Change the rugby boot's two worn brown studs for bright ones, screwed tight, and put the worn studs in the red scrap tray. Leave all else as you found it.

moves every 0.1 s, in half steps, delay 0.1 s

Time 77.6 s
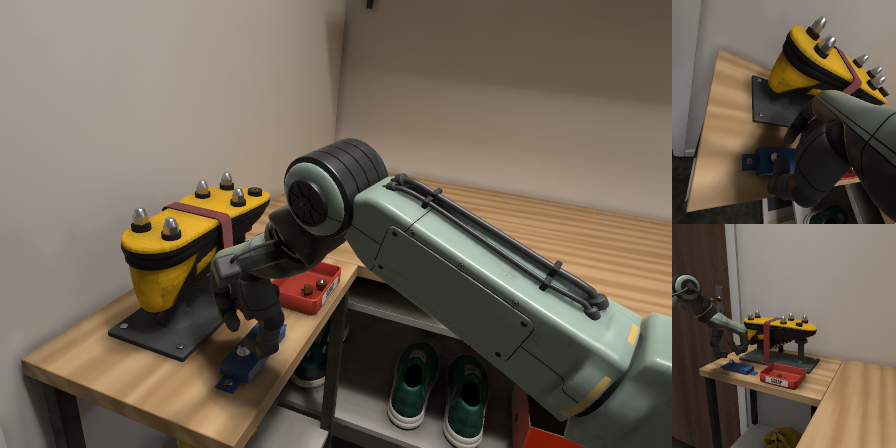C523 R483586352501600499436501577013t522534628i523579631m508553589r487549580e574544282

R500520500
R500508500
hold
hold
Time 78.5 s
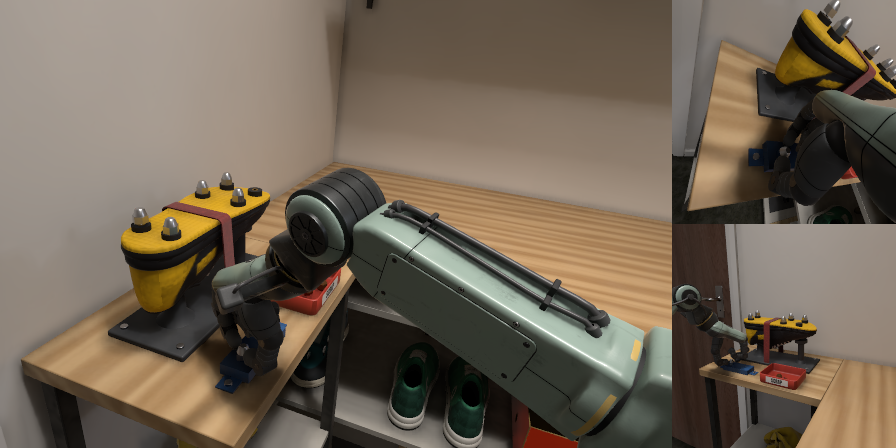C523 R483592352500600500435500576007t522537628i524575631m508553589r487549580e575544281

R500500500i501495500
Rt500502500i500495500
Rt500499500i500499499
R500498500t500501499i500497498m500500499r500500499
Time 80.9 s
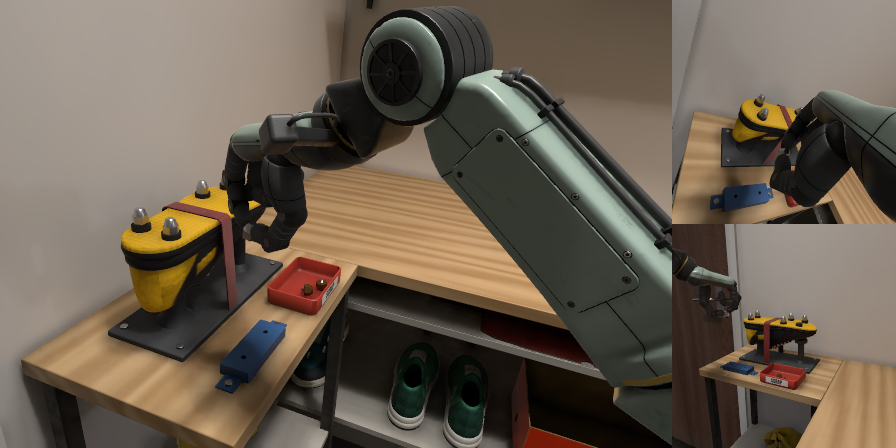C523 R485550352479597516440475576003t522539629i525569631m508554576r487551568e579545279

R487462585498502500500
R483486599491502491500
R482498601488502487500
R484502601488502487500
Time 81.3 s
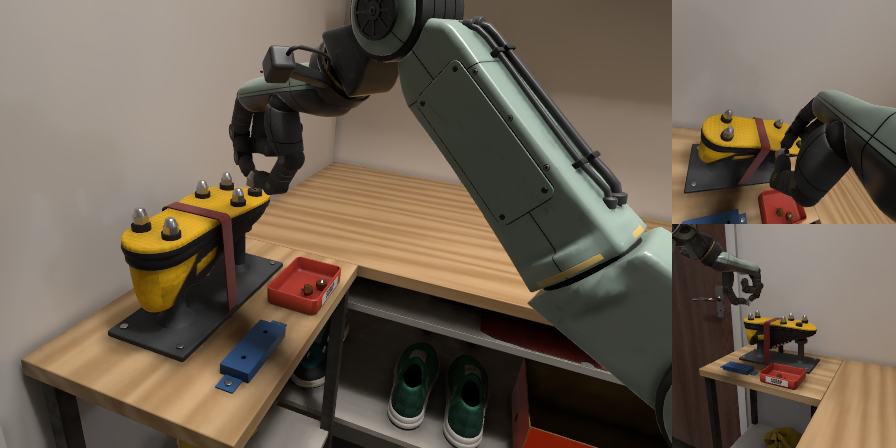C523 R482541372479597514441476577003t522539629i525569631m508554576r487551567e569541291

R484502601488502489500
R483502599490502489500
R485506593490502487500
R484510587488502487500
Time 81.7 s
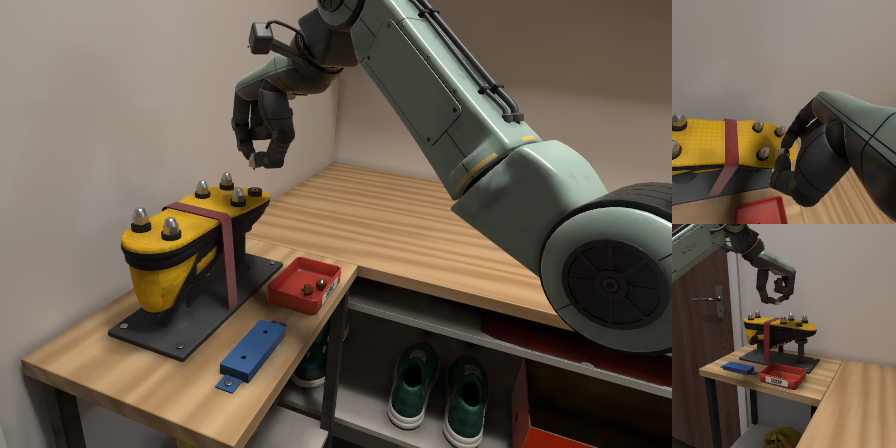C523 R479542394489599505440489579003t522539629i525569631m508554576r487551568e558530310

R486524573493502491500
R491544554
R496550529
R499542510
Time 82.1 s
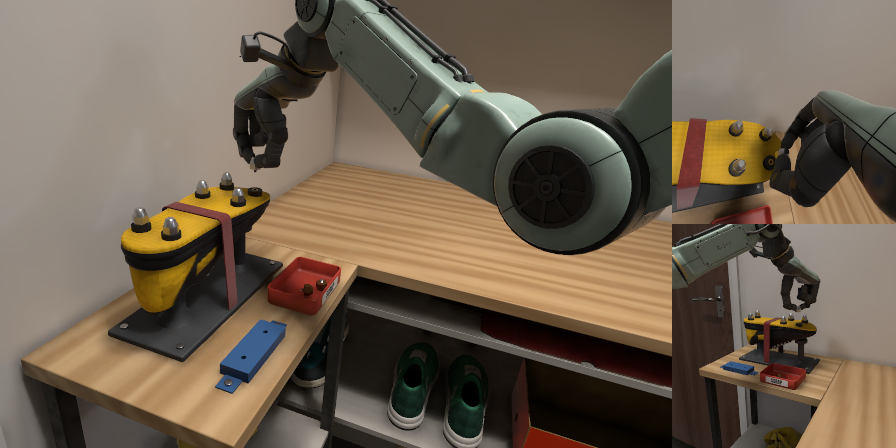C523 R476547407495600499440498580003t522539629i525569631m508554576r487551567e551520322

R500528500
R500512498500500500500
hold
hold
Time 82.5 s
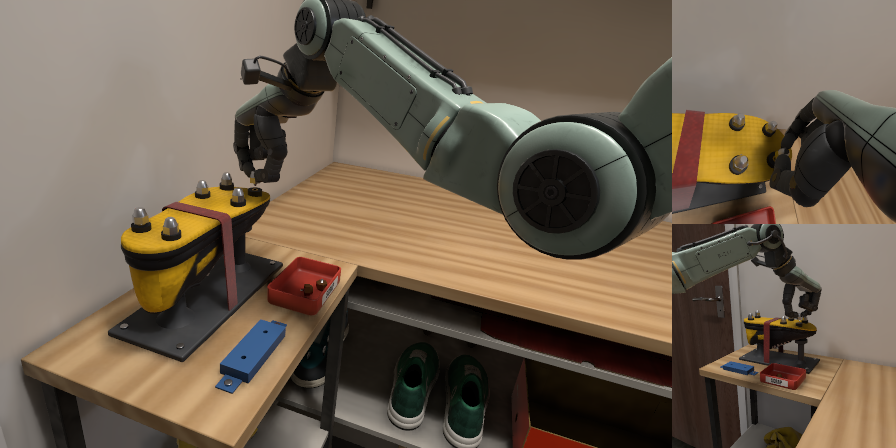C523 R476553409495600499440497580003t522539629i525569631m508554576r487551567e552520322

hold
R500502498
R500506498500500498500
R500508500
R500506500
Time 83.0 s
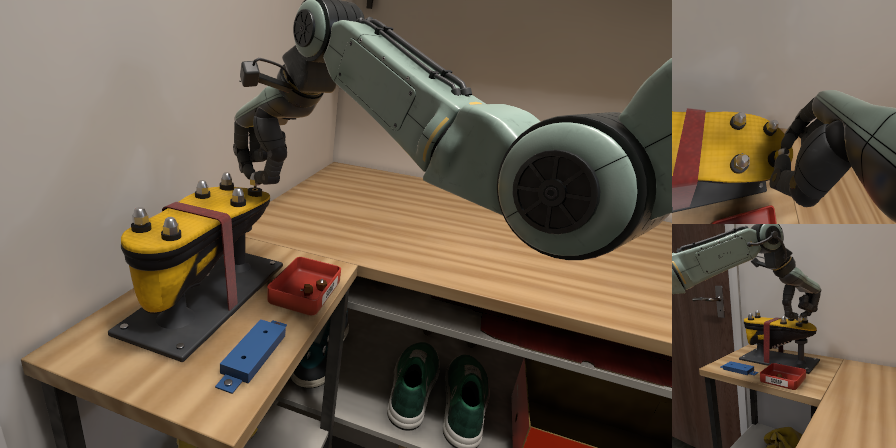C523 R476554408496600499440498580003t522539629i525569631m508554576r487551567e552520322

R500504500
R500504500
R500506500
hold
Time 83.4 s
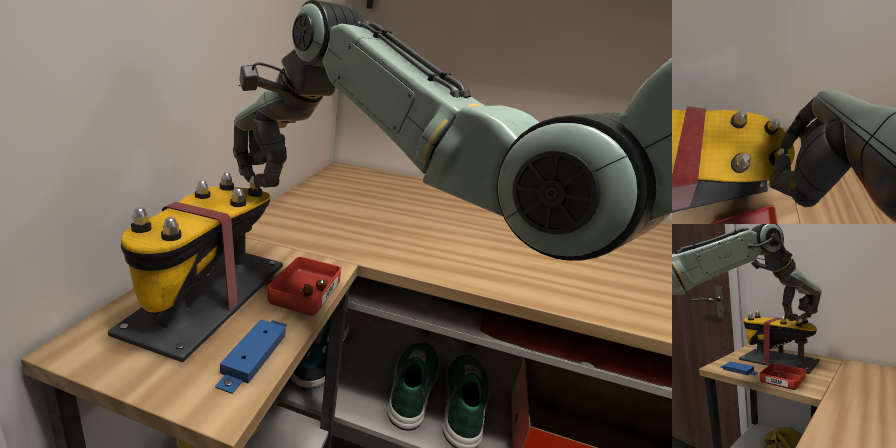C523 R476555409496600499440498580003t522539629i525569631m508554576r487551567e552520322

hold
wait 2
R500502500500514500500
R500502500500530500500
R502502500500534500500
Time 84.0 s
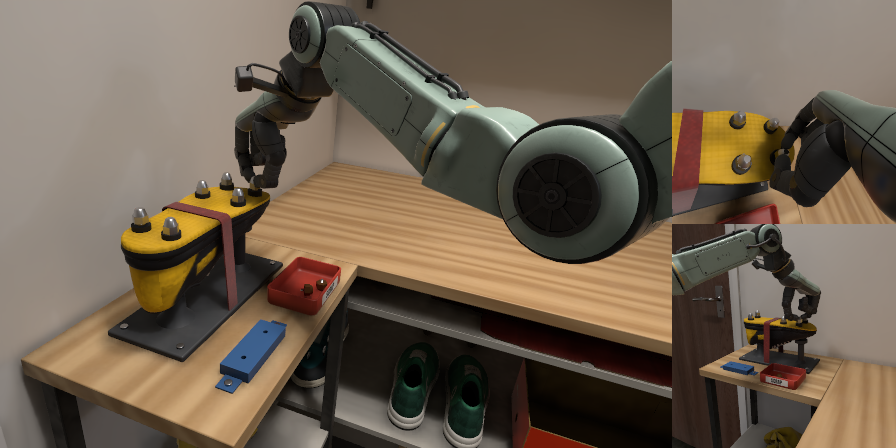C523 R476555408496600500444498583003t522539629i525569631m508554576r487551567e552521321

R502502500500532500500
R502502500500532500500
R502502500500530500500
R500502500500518500500
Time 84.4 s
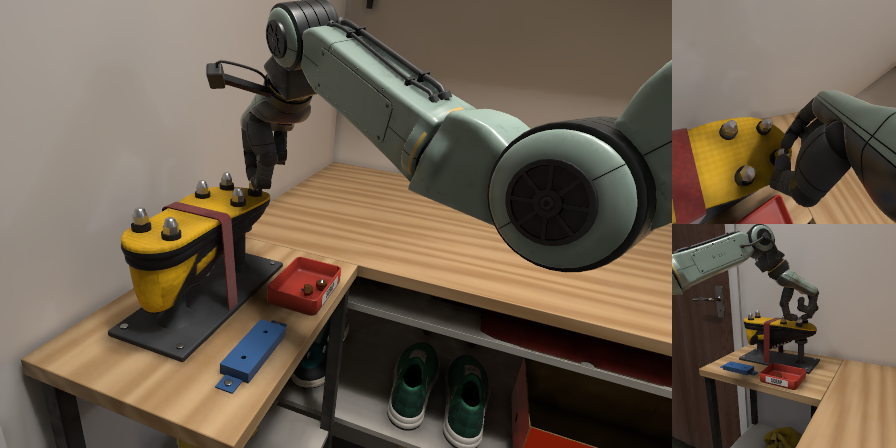C523 R476555408495600501470498595003t522539629i525569631m508554576r487551567e549521319

R500502500500506498500
hold
hold
Rt501505498i501496498
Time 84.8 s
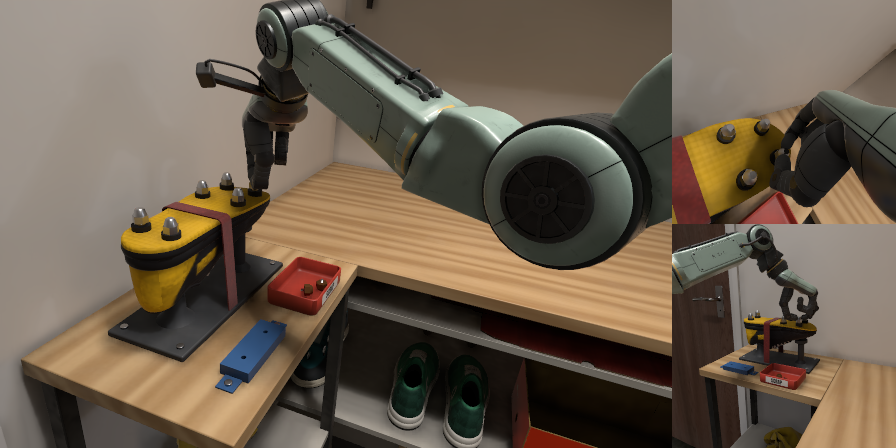C523 R477555408496600501475498597003t522539629i525569631m508554576r487551567e548520318

R500502502500498500500t500501500i500499500
R500502502500496500500t500499500i500501500
R500500500
R500482500500500500500t500498500i500502500
R500460500500502500500t500498500i500502500
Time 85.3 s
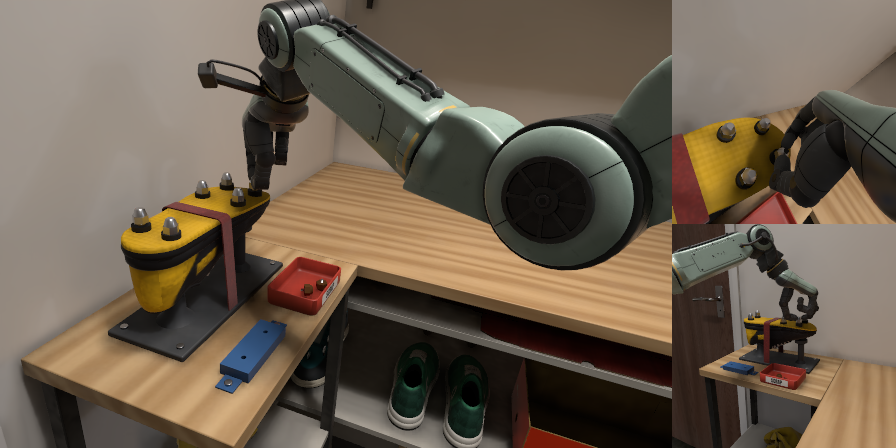C523 R477555408496600501474498597005t522538629i525570631m508554576r487551568e548520318

R500444500t500495500i499507500m500499504r500499503
R498442500t500495500i499508500m500499508r500499506
R498462500t500497500m500498509r500497508
Rt500501500m500500507r500499507
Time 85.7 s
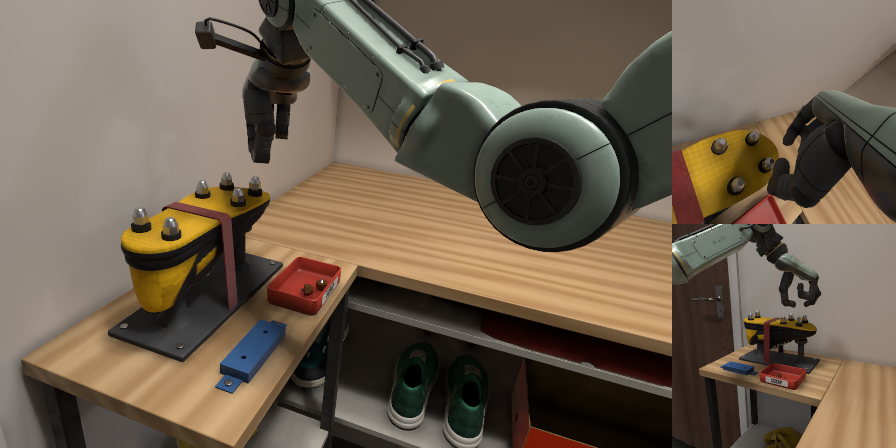C523 R477545408496600501475498597012t522533628i524576631m508553580r487550571e546518320

Rt500501500m500500505r500500506
hold
Ri499500500m500500502r500500502
Rt500497505i498505506
Rt500485516i496519517
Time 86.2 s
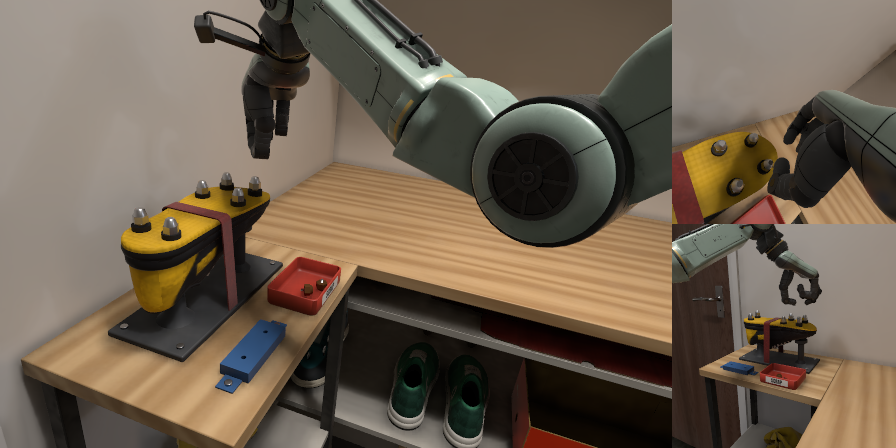C523 R476543408496600501475498597012t522534628i524579631m508552589r487549579e546517321

Rt499468519i496535517
Rt499462513i499534509
Rt499470503i501524500
Rt498485498
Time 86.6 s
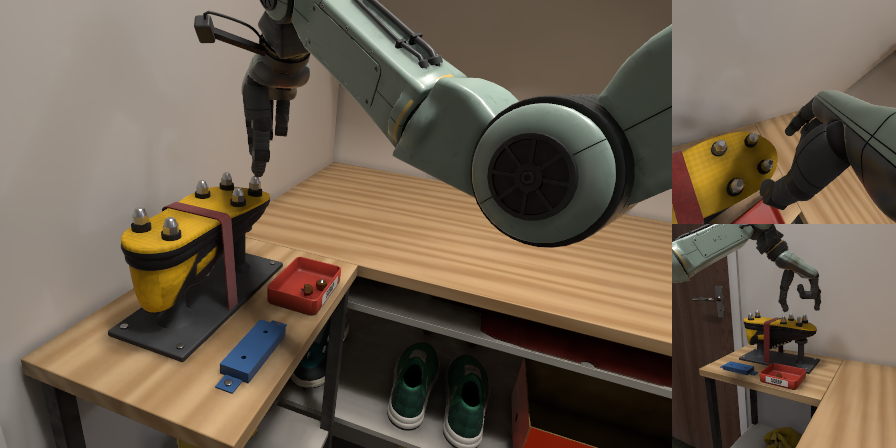C523 R476543408496600501475498597062t521502649i519615650m508552589r487548580e546517321

Ri500504499
hold
hold
hold
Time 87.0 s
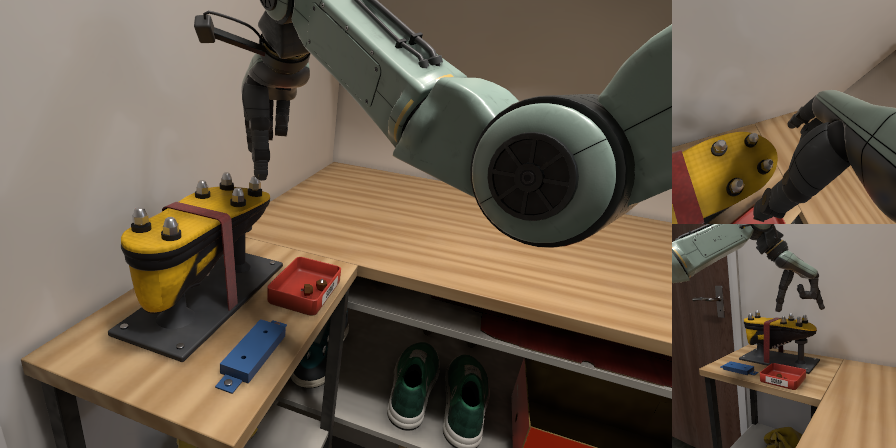C523 R476543408496600501475498597082t519487647i520625648m508552589r487548580e546517321

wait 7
R500498500500488500500t500506501i500499500
R500496500500474498500t500510501i500496501
R500494500500470498500t500512501i500493501
R500494500502470500500t500511500i500491501
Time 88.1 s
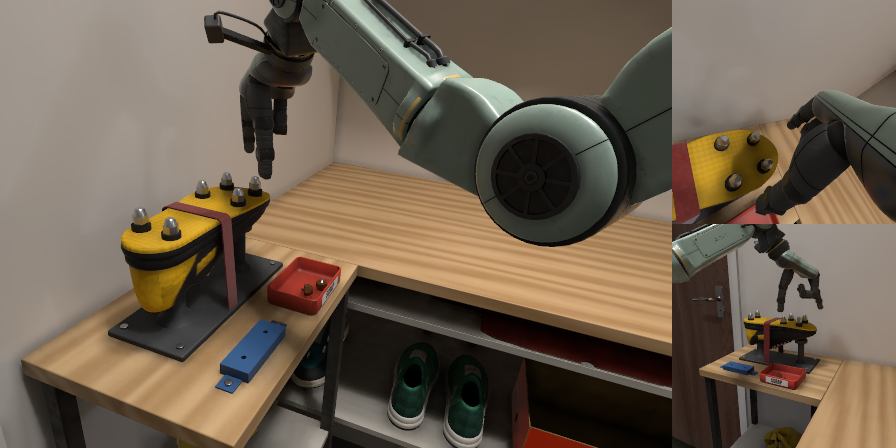C523 R476543408497600500463499593073t520495648i520622649m508552589r487548580e547518321

R500494498502470500500t500511500i500490500
R500496498500470498500t500511500i500490500
R498496500500470498500t500511500i500490500
R500498500500470498500t500511500i500490500
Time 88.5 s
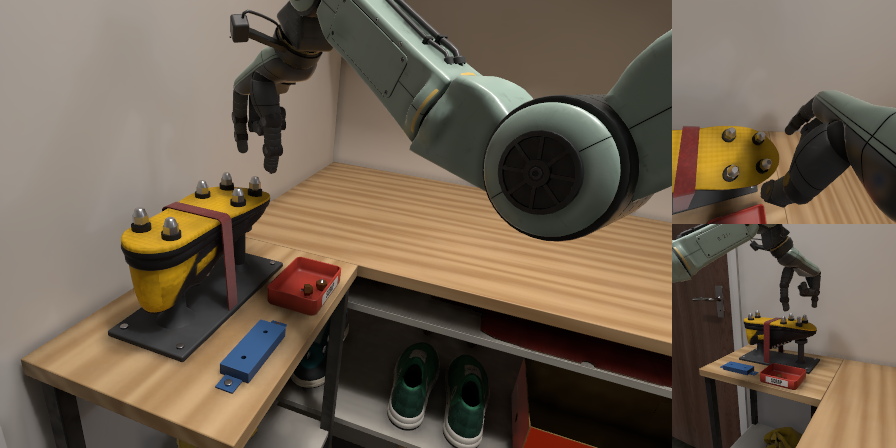C523 R476542408498600501442498581052t520509648i520609650m508552589r487548580e549517323

R500498498500470498500t500511500i500490500
R500500498500472498500t500510500i500490500
R500502498500472500500t500509500i500489500
R500500500500470500500t500508500i500489500
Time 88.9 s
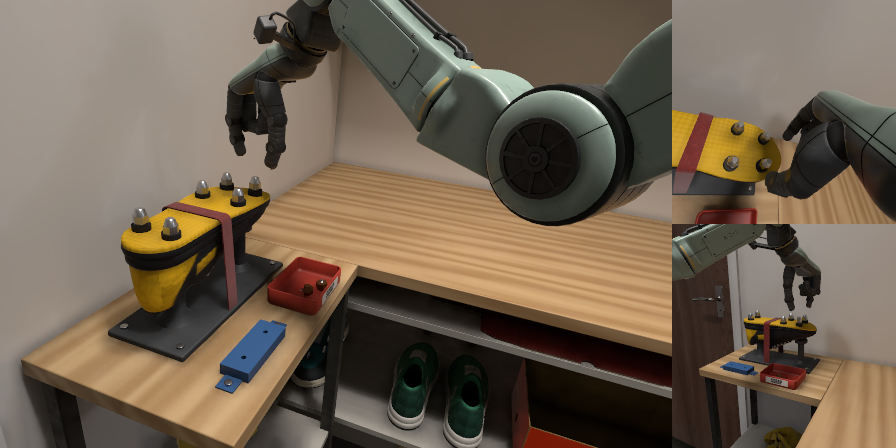C523 R476542408500600501425499566032t519523648i520595650m508552589r487548580e550516326

R500500500500470500500t500508500i500489500
R500504500498470500500t500507500i500489500
R500506498498470500500t501500500i500498500
R500504500500470500500t501506499i501494499m500500498r500500498
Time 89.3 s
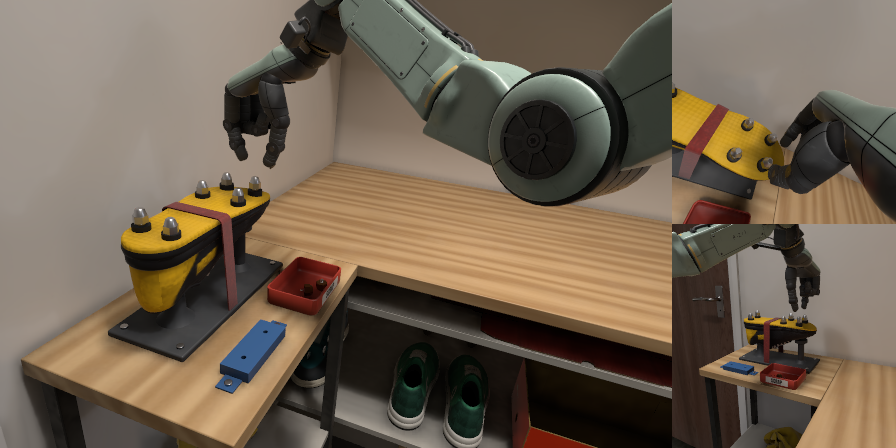C523 R476542408500600501413500549017t519531648i520583650m508552589r487548580e551513330

R500506500500470500500t500500501i500498500m500500501r500500501
R500510498498472500500t500499500i500499500m500500501r500500501
R500516500498478500500t500505499i501494499m500500499r500500499
R500524500500486500500t500501500i500499500m500501500r499500500
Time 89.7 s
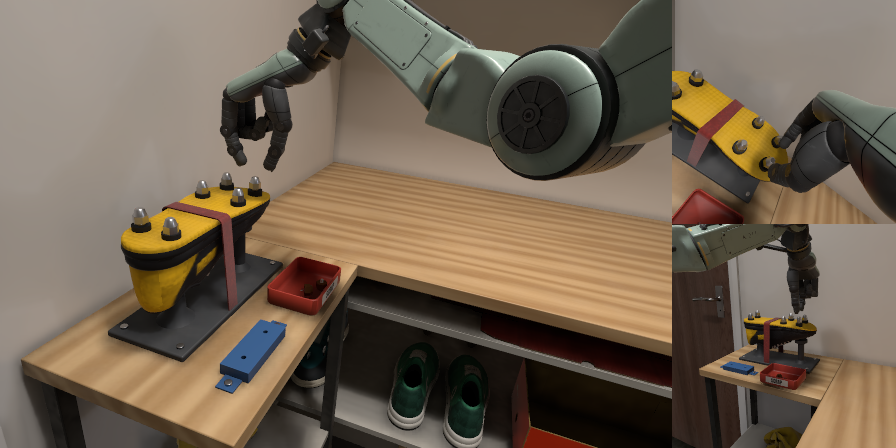C523 R476544407500600500403500525015t520532649i521580650m508552589r487548580e551510334

R500528500500494500500t500504500i500498500r500500499
R500528498t499498501i499503501m500500501r500500501
R500524500t500502500i500498500
R500518500t500498500i500501500
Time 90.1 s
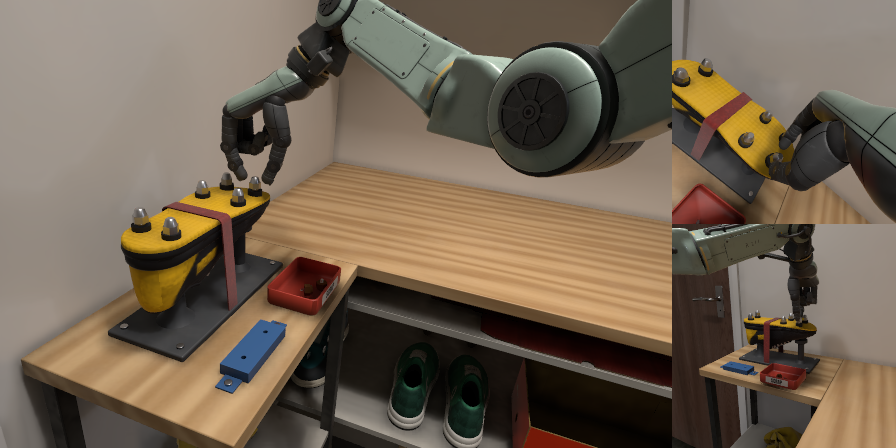C523 R476550407500600500402500521011t520535649i521579650m508553589r487548579e552509335

R502510500
hold
hold
hold
Rt500502500
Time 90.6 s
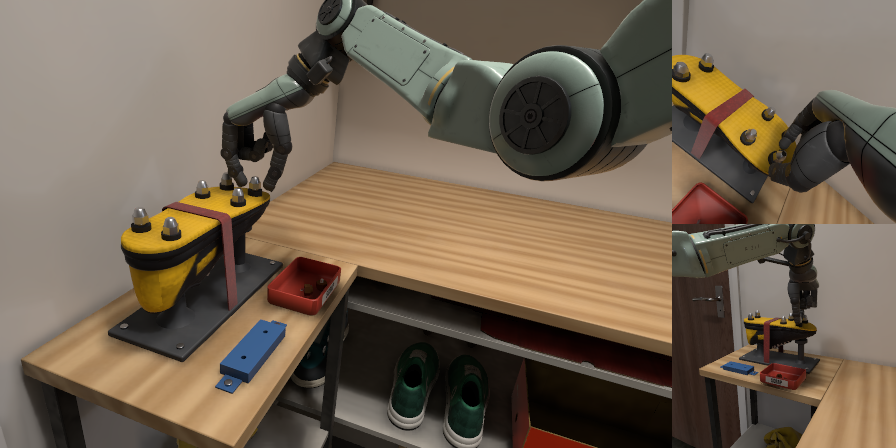C523 R476552407500600500402500521013t520534649i521579650m508552589r487548580e552510334

Rt500505500i500497500
R498500500500502500500
Rt500504500i500497500
R500500500500502500500t500504500i500497500
R500500500500508500500i500497500
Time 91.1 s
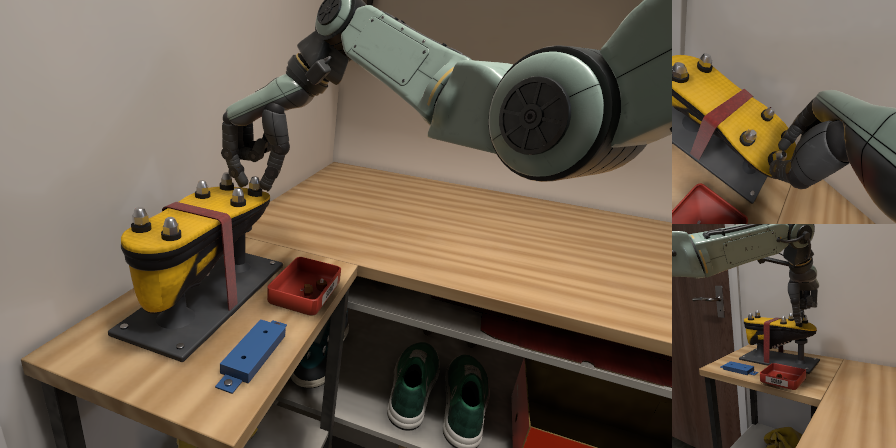C523 R476552407500600500402500522007t520538649i521576650m508552589r487548580e552510334

R500500500500528500500t499499500i500497500
R500500498500550500500i500496501
R500500498500562500500
R500500498502568500500t500504499i500498499
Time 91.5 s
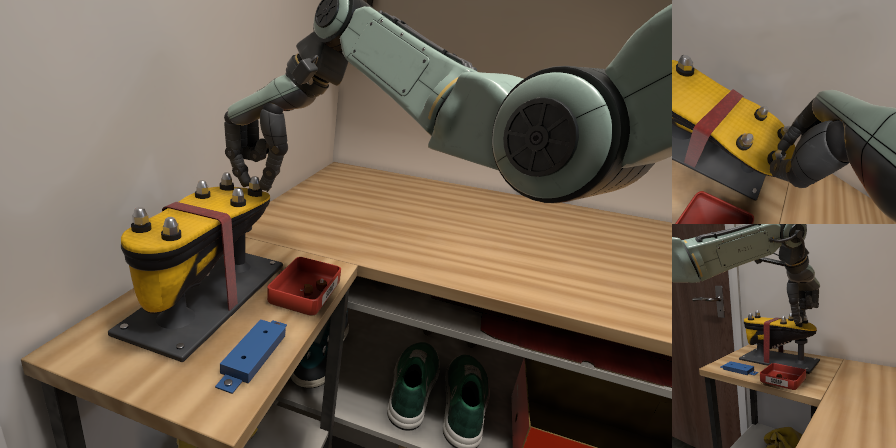C523 R476552407500600499409500542005t519539649i521573650m508552589r487548580e552514330

R500500498502568500500t501510498i501494497m500500497r500500497
R500500500500566500500t502514496i502489495m500500496r500500496
R500500500500568498500i502488496
R498500500502552498500m500500496r500500497
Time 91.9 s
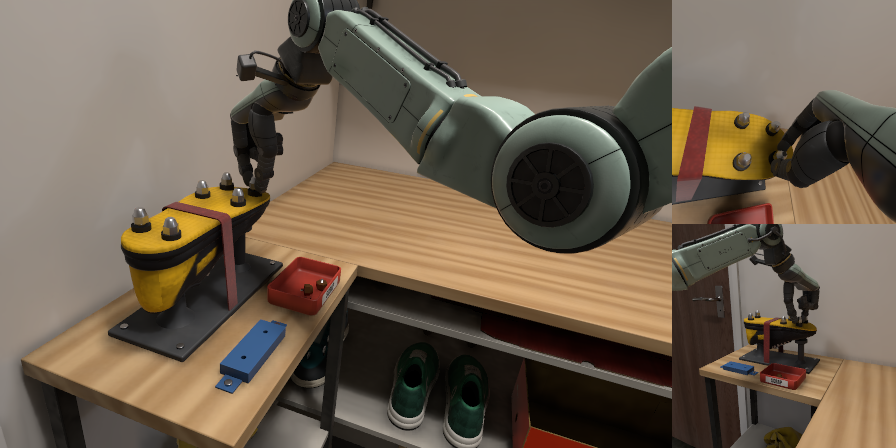C523 R476552407499600499442500582003t519540648i521572650m508553587r487548577e550519322

R498498500502524498500m500500496r500500497
Rt501512497m500500496r500500497
Rt501510497i501490497m500500496r500501497
Rt501506499i501495499m500500496r500501497
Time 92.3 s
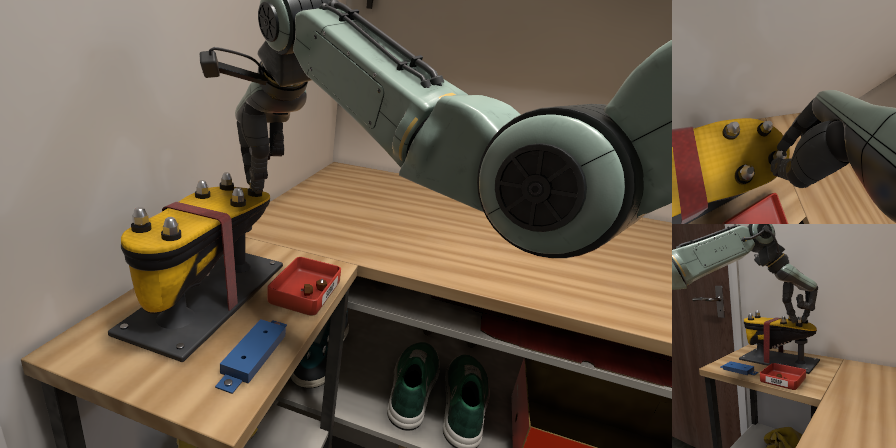C523 R476552407500600500464500593002t519541648i521572650m508553582r487548573e547519320

Rt500503499i500497499m500500499r500500499
R500500500500498500500t500501500i500499500m500500503r500499502
Rt500500499i500500499m500500502
R500500500500498500500i500501500m500500502
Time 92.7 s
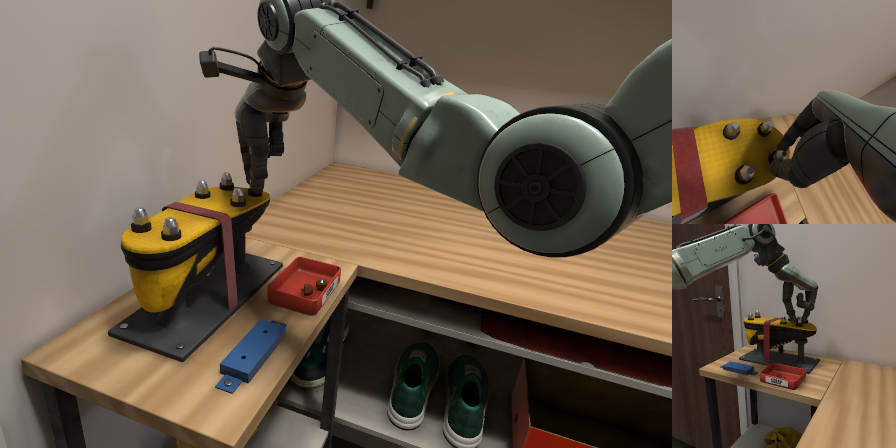C523 R476552407500600500463500593004t519539649i521573650m508553580r487549572e547519320

R494500497t500499500
R479498491500502500500i500501500
R482498484t501498500i500501500
R505500481i500502500m500500502r500500502
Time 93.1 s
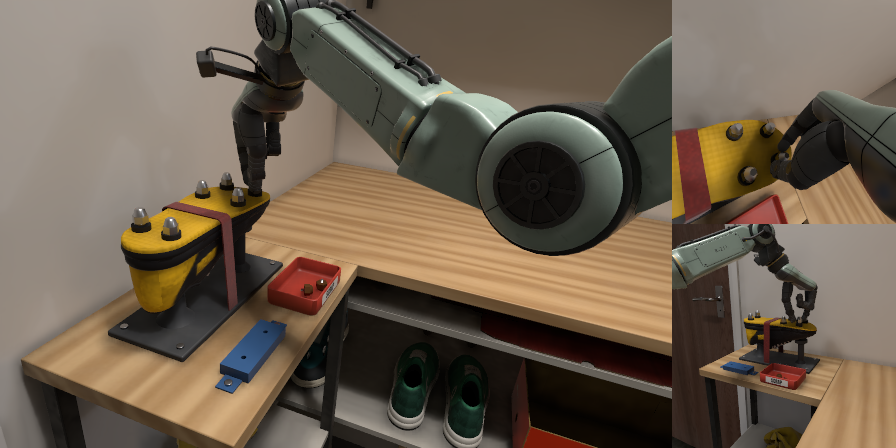C523 R474552406500600500463500593006t519538648i521574650m508553582r487548573e546518320

R526500486t500498500m500500503r500500504
R534500499r500500505
R533502518i499498499m500500503r500500503
R526502529i499493498m500500503
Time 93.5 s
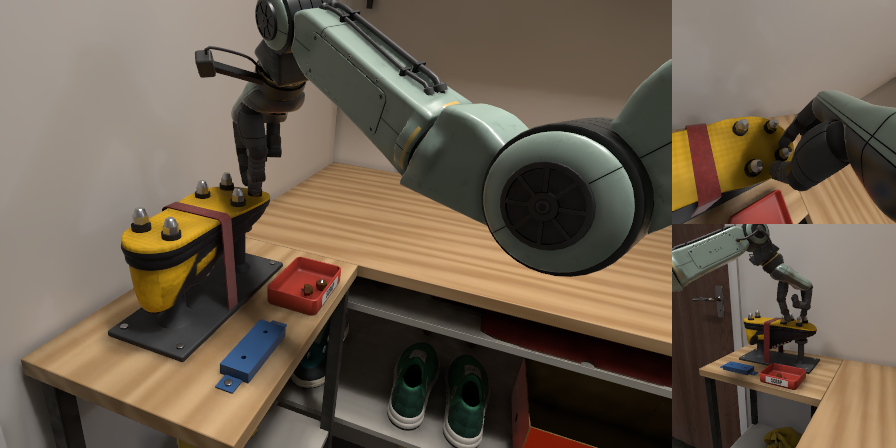C523 R476552404500600500462499593012t519536648i522582651m508553585r487548577e548521317

R506500529500502500500i499492498
R486498528i500497500
R470500516i500500501m499500502r500500501
R466502501
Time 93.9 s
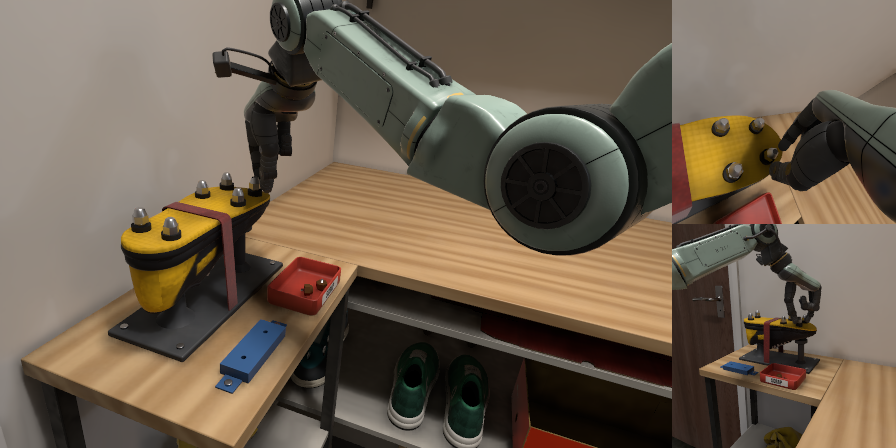C523 R478552410500600500464500593009t519536648i521575649m508553587r487548578e548518321

R472500484t504503500i500501500m500500501
R480502470t508507500
R494502469t507509499
R514502472t502504499
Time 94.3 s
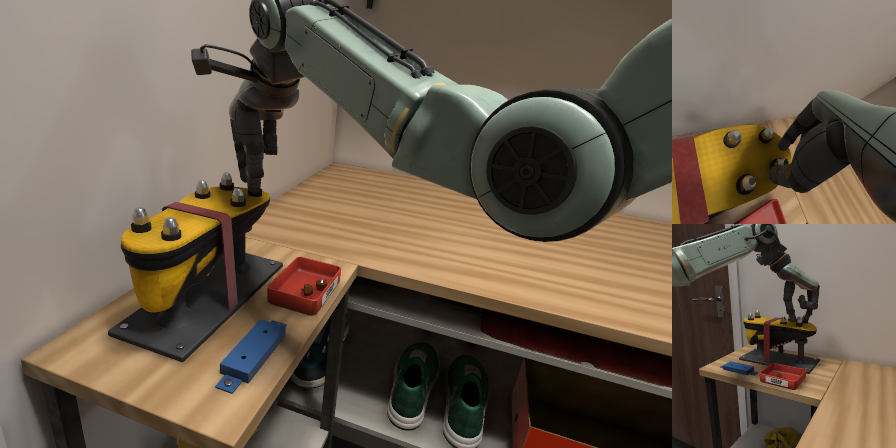C523 R473552408500600500463500593012t519533649i521576650m508552589r487548579e545517320

R528500484t499500500
R534500499m500500501
R532500516r500500501
R524502529i499493499
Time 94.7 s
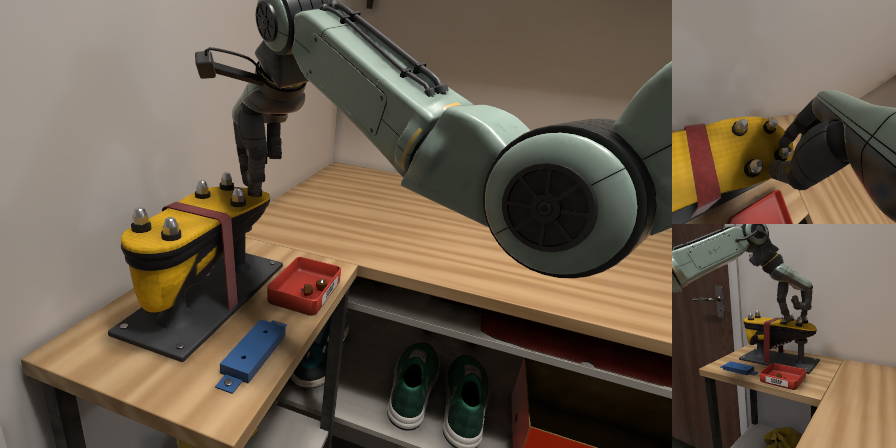C523 R476552404499600501463499593012t520536649i521583651m508552589r487548579e548521317

R504500530i500492499
R486498528i500497500
R472500516i500500499
R466502501i500501500
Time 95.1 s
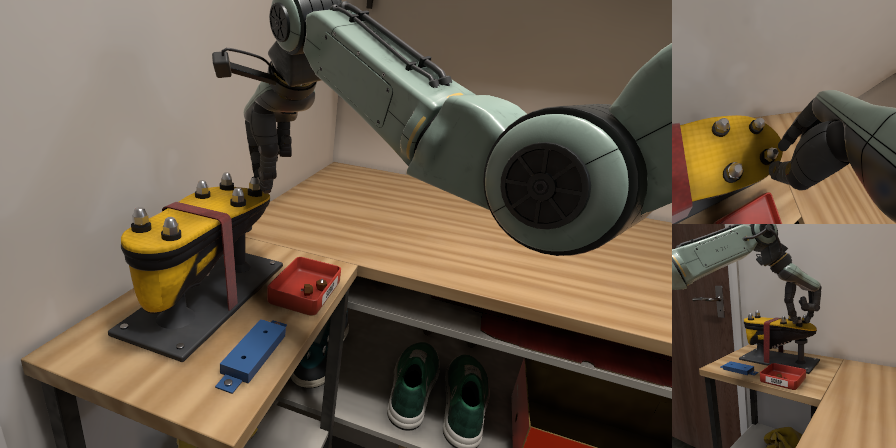C523 R479552410500600500464500593009t520536649i521576650m508552590r487548580e548518321

R470500484
R478502471t507507499
R494502469t506509499
R516502472t502504499
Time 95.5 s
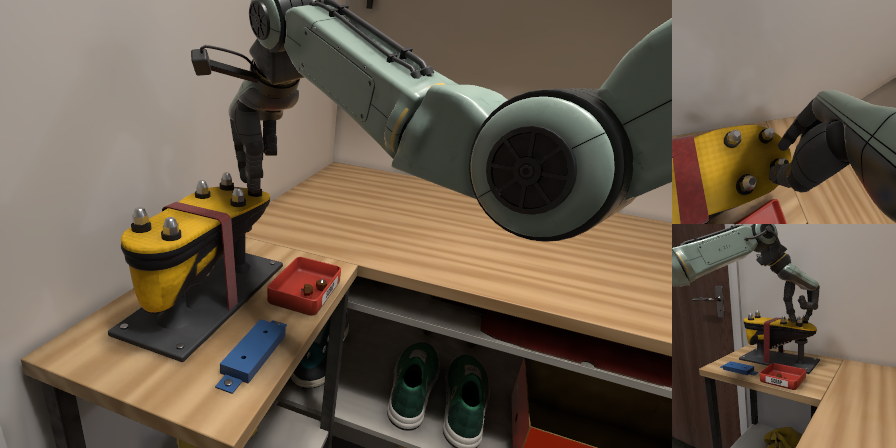C523 R473552408500600500463500593012t519533649i521576650m508553590r487548580e545517320

R528498484t499500500
R534498499
R532502516
R524502529
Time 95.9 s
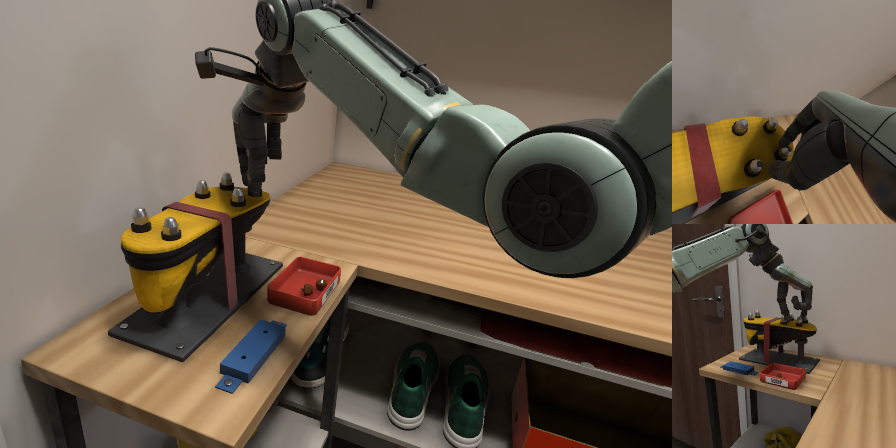C523 R476552404499600501463499593012t520537649i521583652m508552590r487548580e548521317

R504500530t500499500i500492498
R485498526i500497499
R472500516i499500500
R466500501i500502500
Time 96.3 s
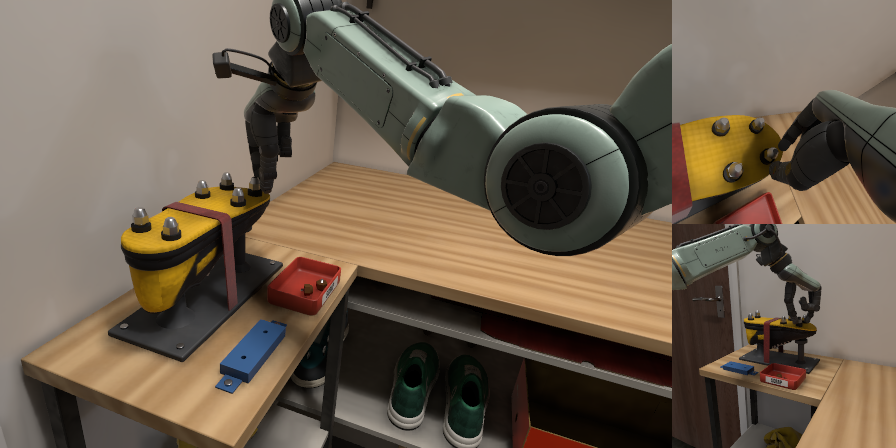C523 R478552410500600500464500593009t519536649i521575650m508552590r487548580e548518321

R470500484
R478502471t506507499
R494502469t506509499
R516502472t502504500
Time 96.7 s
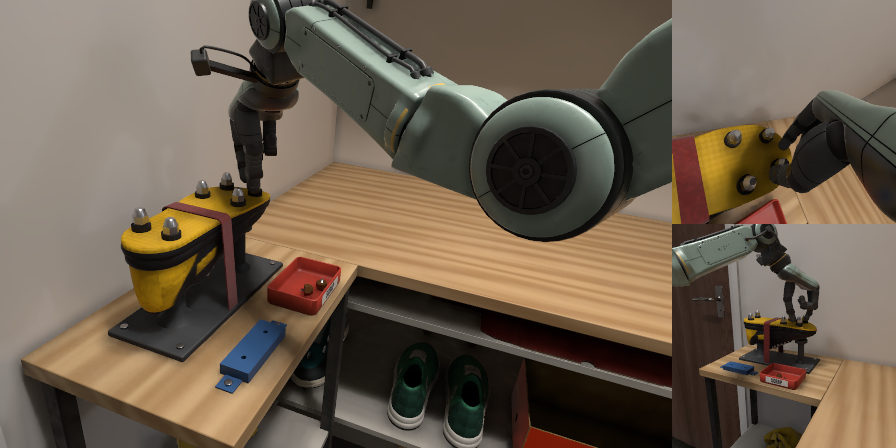C523 R473552408500600500463500593012t519533649i521577650m508553590r487548580e545517320

R530498484t499500500
R534498499t499498500
R531502518i499497500
R524502529i499492499
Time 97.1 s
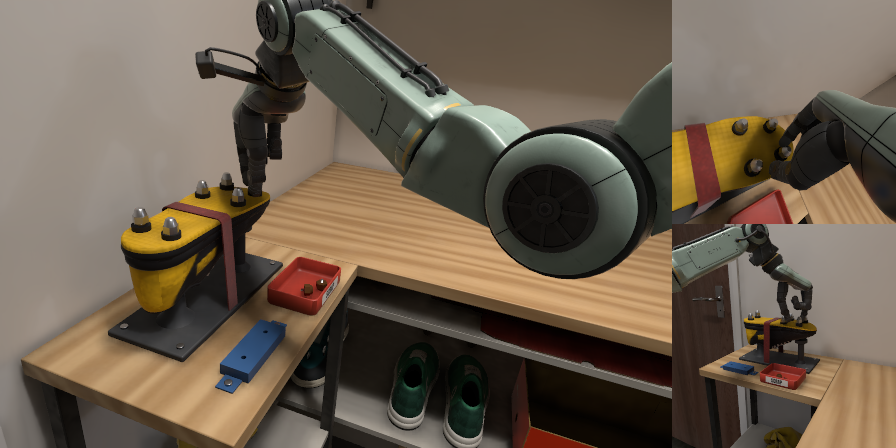C523 R476552404499600501463499593013t520536648i521584651m508552590r487548580e548521317

R511500525i500492499
Ri500497499
R498500502i500501500
hold
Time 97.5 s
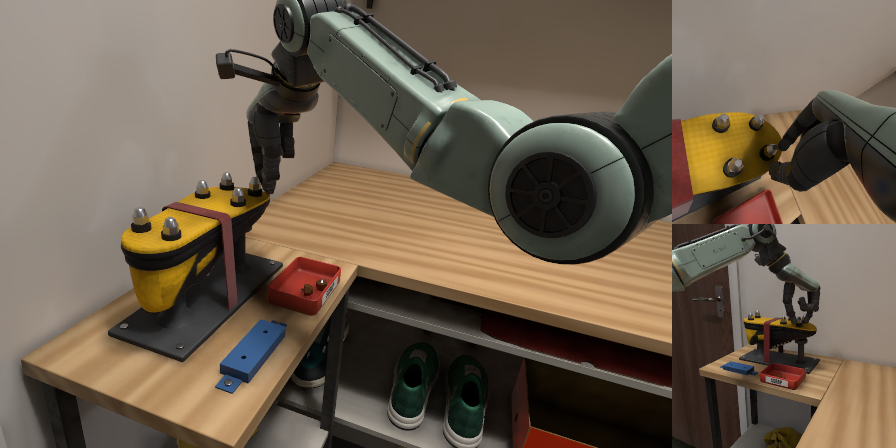C523 R480552409500600500464500593009t520536648i521575650m508552590r487548580e549520320

hold
R489498512
R476500519
R467500509
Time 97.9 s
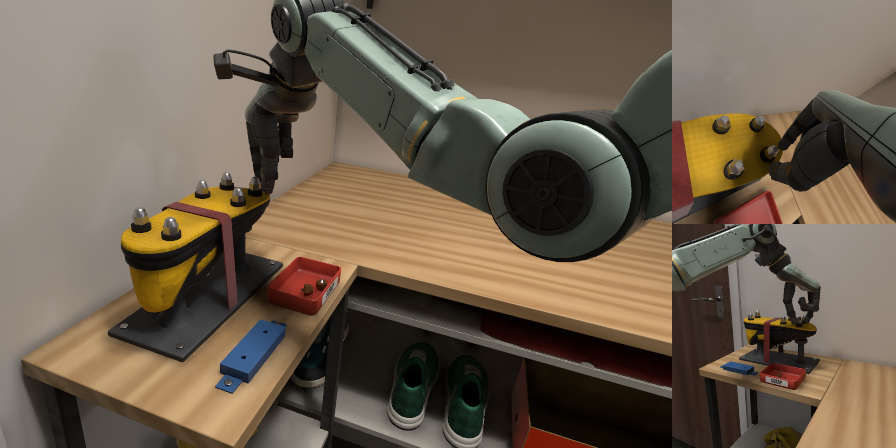C523 R479552409500600500464500593010t520535648i521577650m508553590r487548580e548519321

R466500490
R475502477t505506500
R486502470t506509499
R506502469t504508499
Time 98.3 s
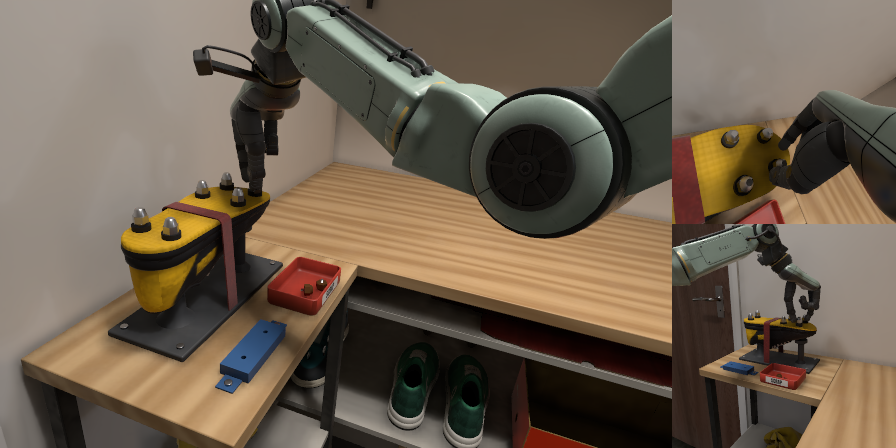C523 R473552409500600500463500593014t518531649i521577650m508553590r487548580e545517321

R523500477t501501500
R531500492t499499500
R533500508t499498500
R528502524t499499500i500495499
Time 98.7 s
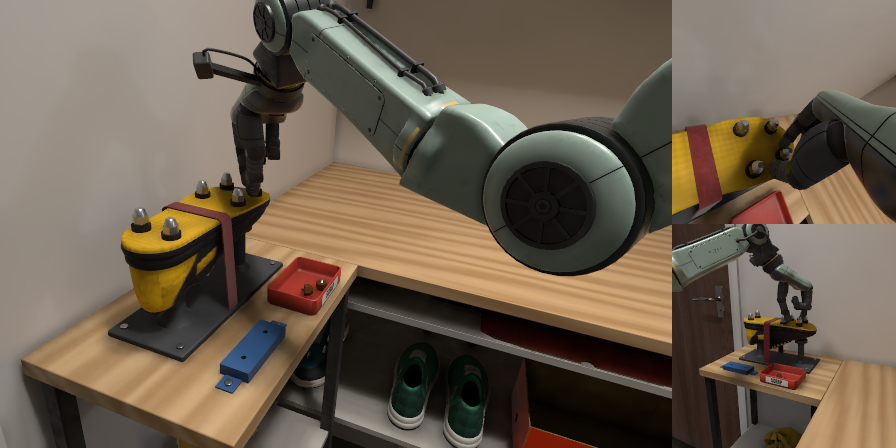C523 R476552404499600501463499593011t521537649i521581651m508553590r487548580e548521317

R516502530i500492498
R494498529i500494499
R477500523i500499500
R467500509
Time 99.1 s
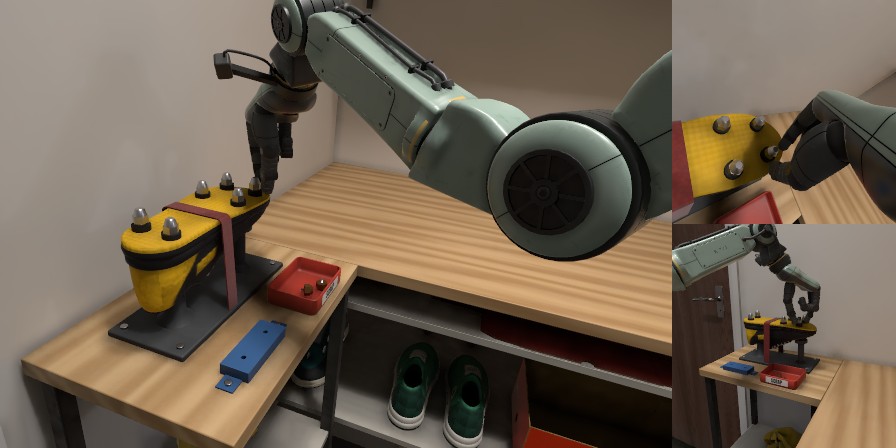C523 R479552410500600500464500593009t520536649i521576650m508552590r487548580e548519321

R467500492i500502500
R475500477
R485502468t507509499
R506502469t505508499
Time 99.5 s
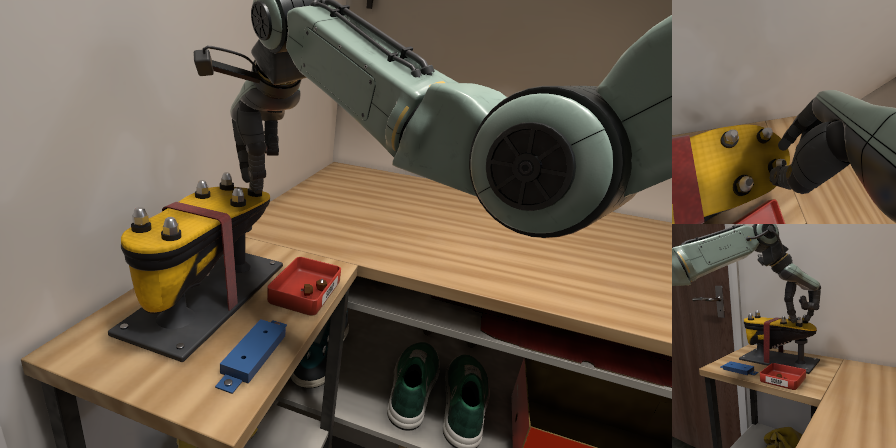C523 R473552409500600500463500593014t517531649i521577650m508552590r487548580e545516321

R523500477t501502500
R531498492t499499500
R533500508
R528504524t499498500i499495499
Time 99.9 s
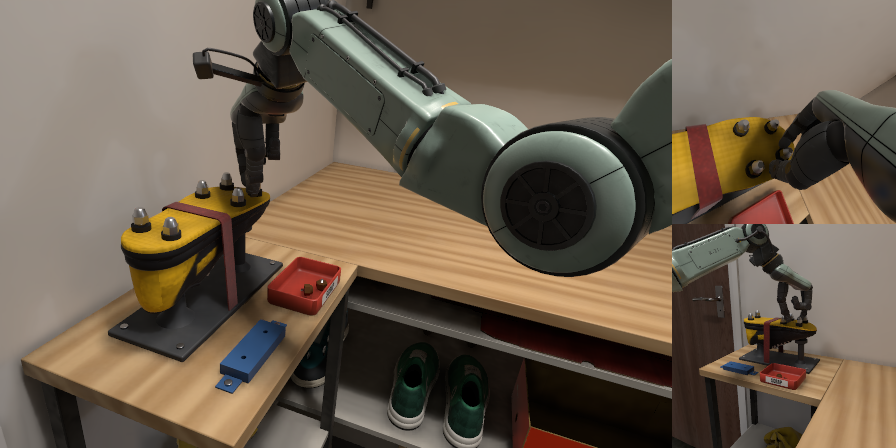C523 R476552404499600501463499593011t521537648i521582651m508552590r487548580e548521317

R514502530i499492499
R494498529i500494499
R477500523i500499500
R469500508
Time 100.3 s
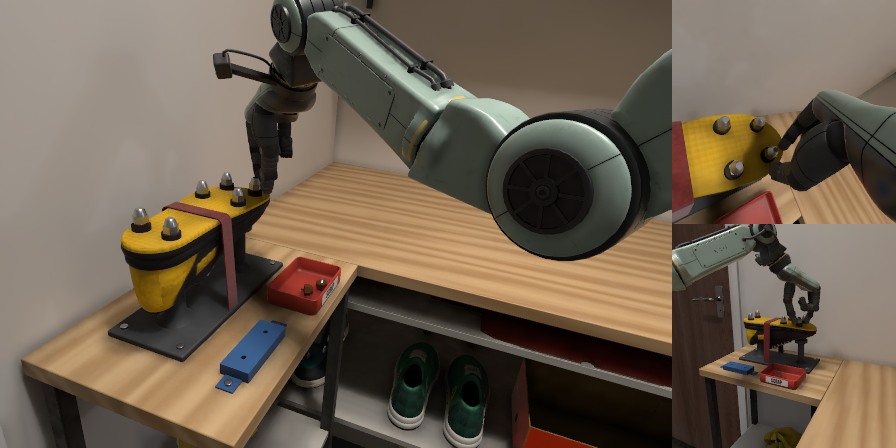C523 R479552410500600500464500593009t520535648i521576650m508552590r487548580e548519321

R467500492
R475502477t505506499i500501500
R485502468t507509499
R506502469t504508499
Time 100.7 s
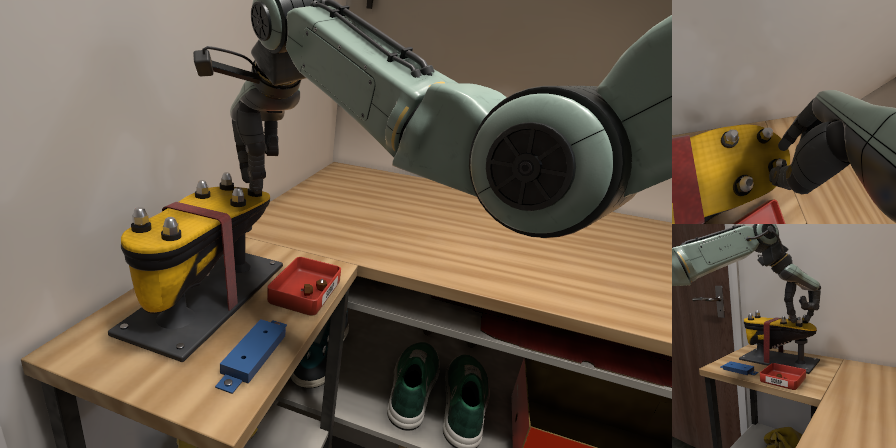C523 R473552409500600500463500593014t517531649i521576650m508552590r487548580e545517321

R523500477t501501500
R531498492t499499500
R533500508
R528502524
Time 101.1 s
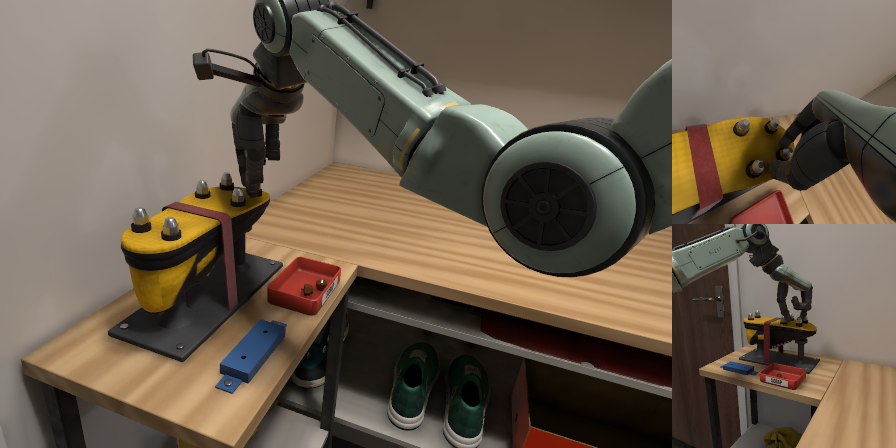C523 R476552404499600501463499593011t521537648i521582651m508552590r487548580e548521317

R514502530i500492499
R494498529i500494499
R479498523i500499500
R469500508
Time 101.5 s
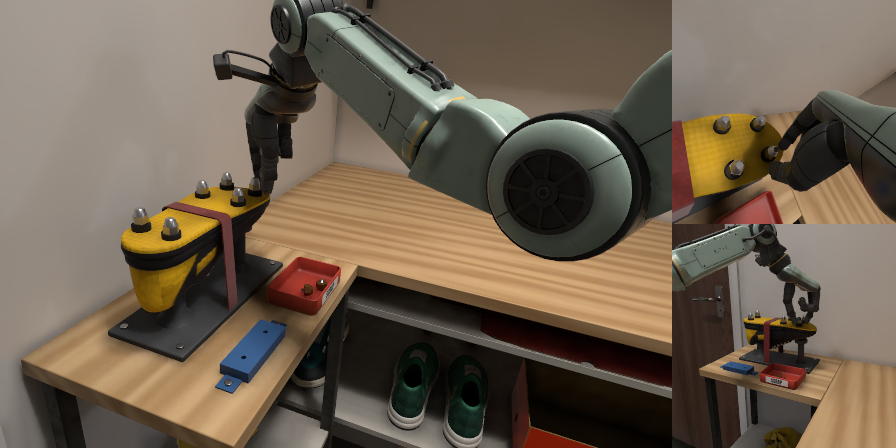C523 R479553410500600500464500593009t520536648i521576650m508552590r487548580e548519321

R467500492t501502500
R473502478t505505500
R483502468t507508500
R506502469t505507499
